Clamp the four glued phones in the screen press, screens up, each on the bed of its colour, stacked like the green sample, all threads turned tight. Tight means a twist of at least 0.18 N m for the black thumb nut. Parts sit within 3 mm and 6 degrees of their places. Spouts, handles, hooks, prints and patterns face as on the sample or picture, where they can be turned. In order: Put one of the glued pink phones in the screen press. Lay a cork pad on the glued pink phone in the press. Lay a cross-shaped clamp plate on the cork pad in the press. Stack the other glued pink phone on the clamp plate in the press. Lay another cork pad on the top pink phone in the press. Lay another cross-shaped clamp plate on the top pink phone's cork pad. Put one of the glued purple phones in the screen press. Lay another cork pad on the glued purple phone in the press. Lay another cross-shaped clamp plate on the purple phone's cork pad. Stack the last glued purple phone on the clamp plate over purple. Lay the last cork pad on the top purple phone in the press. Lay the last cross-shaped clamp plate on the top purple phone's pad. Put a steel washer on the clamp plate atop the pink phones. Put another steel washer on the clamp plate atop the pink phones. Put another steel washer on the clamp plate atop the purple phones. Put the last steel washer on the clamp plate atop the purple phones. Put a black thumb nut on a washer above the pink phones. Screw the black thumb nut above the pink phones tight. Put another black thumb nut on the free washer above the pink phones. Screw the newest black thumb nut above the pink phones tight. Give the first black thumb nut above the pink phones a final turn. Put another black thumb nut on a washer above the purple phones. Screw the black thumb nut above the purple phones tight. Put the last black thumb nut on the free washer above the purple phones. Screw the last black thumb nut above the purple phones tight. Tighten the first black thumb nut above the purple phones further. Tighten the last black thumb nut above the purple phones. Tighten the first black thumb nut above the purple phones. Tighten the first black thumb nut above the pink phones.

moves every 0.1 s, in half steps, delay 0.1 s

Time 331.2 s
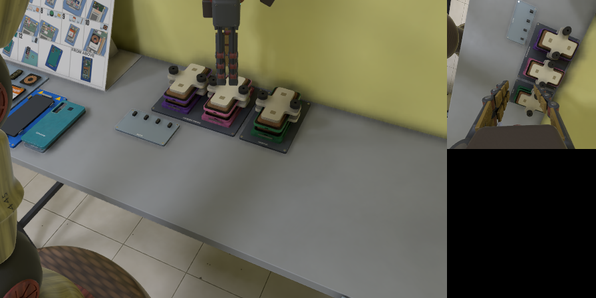C547 R502635439500600500505500600060e462517355

done
